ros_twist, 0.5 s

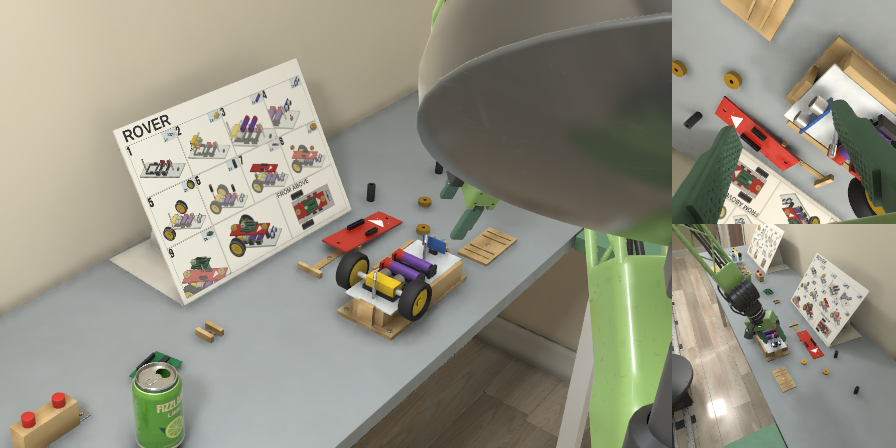R 907 -176 915, 40 10 -91, -91 15 -39, 73. Base. Camera -384 533 1794, 79 -31 -53, -34 -94 4

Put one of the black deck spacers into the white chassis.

twist: {linear: {x: 0.241, y: -0.101, z: -0.005}, angular: {x: -0.69, y: -0.02, z: 0.69}}
gripper: {position: 0.073}
cmd_vel: {linear: {x: 0.000, y: 0.000}, angular: {z: 0.000}}
